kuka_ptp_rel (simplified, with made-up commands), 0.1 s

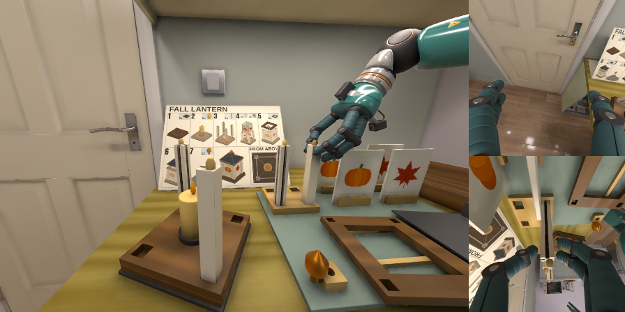R joints 80 66 -57 84 -59 76 26, 524 -174 149, -6 61 -79, -99 -10 0, 29, tips 0 -23 145, 12 24 146, -12 22 147. L joints -7 71 73 138 -98 100 -53, 318 472 316, 75 15 -64, 21 -98 1, 126, tips 0 75 145, 12 -74 147, -12 -74 147. Torso joints 466. Base. Head 0 14. Camera 201 0 215, 97 0 -24, 0 -100 0

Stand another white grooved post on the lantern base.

R: PTP_REL {A1 -0.07, A2 0.01, A3 -0.02, A4 0.04, A5 -0.02, A6 -0.07, A7 -0.03}
R: GRIP(20.7)
R: SET_thumb({thumb_x 0.0, thumb_y 1.6, thumb_z 0.0})
R: SET_index({index_x 0.0, index_y -1.2, index_z 0.0})
R: SET_middle({middle_x 0.0, middle_y -1.5, middle_z 0.0})
